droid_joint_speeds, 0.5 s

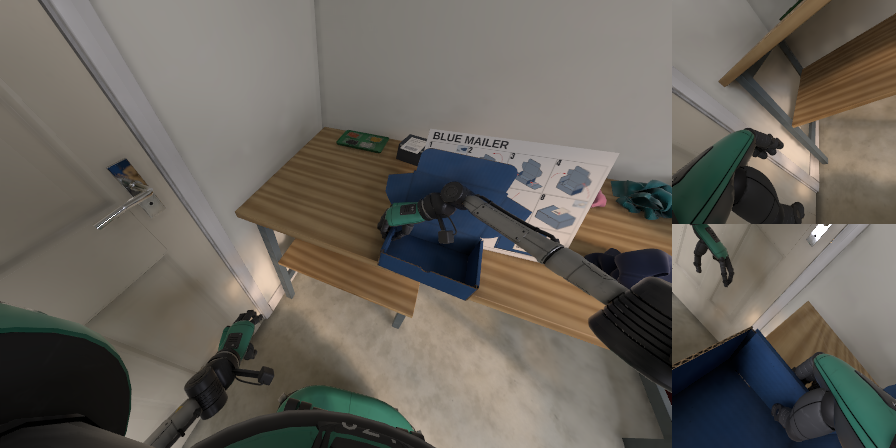R joints 62 26 -69 63 98 -55 -70, 565 -46 808, 12 8 -99, 4 100 8, 2, tips 17 40 123, 20 58 125, 6 56 123, -12 55 119, -27 54 109. L joints -45 22 -4 114 -38 -27 67, 253 292 646, 17 5 -98, -95 -26 -18, 77, tips 15 -13 124, 21 -106 124, 4 -106 126, -13 -107 121, -21 -38 54. Torso joints 276. Base. Head 12 42. Camera 119 17 1329, 66 15 -74, 21 -98 -2

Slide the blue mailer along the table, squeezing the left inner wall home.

[0.01, 0.03, 0.00, 0.06, -0.01, -0.01, 0.04, 1.00, 0.000, 0.000, 0.000, 0.000, 0.000, 0.000, 0.000, 0.000, 0.000, 0.000, 0.000, 0.000, 0.000, 0.000, 0.000, -0.01, -0.01, 0.00, 0.00, -0.01, 0.01, 0.00, 0.19, 0.000, 0.000, 0.000, 0.000, 0.000, 0.000, 0.000, 0.000, 0.000, 0.000, 0.000, 0.000, 0.000, 0.000, 0.000, 0.000, 0.000, 0.000, 0.000, 0.00, 0.00]
